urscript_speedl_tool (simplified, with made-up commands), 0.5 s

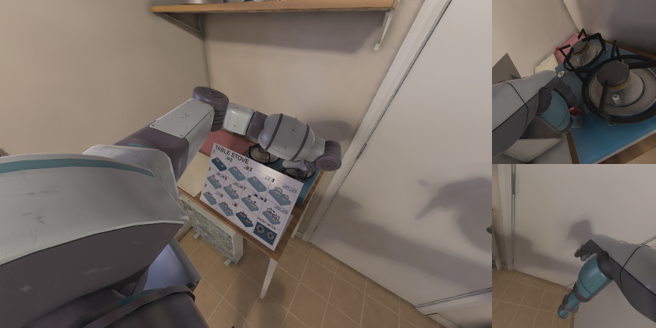R 652 442 162, 0 100 0, 71 0 71, 119, tips 21 -14 152, 30 130 154, 6 130 154. L 208 587 532, -4 100 -3, 77 1 -64, 22, tips 22 -37 153, 30 -79 154, 5 -81 154. Base. Head 45 42. Camera 688, 0 67 74, 100 0 0

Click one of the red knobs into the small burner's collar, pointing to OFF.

right: speedl(in_tool([0.000, 0.000, 0.000, 0.00, 0.00, 0.00]), a=5)
right: rq_move(0)
right: set_thumb([0.000, 0.000, 0.000])
right: set_index([0.000, 0.000, 0.000])
right: set_middle([0.000, 0.000, 0.000])
left: speedl(in_tool([0.002, -0.001, -0.001, 0.00, 0.00, 0.00]), a=5)
left: rq_move(241)
left: set_thumb([0.002, -0.017, -0.008])
left: set_index([-0.001, 0.012, -0.006])
left: set_middle([0.001, 0.005, -0.003])
set_base([0.000, 0.000, 0.000])
set_head([0.00, 0.00])
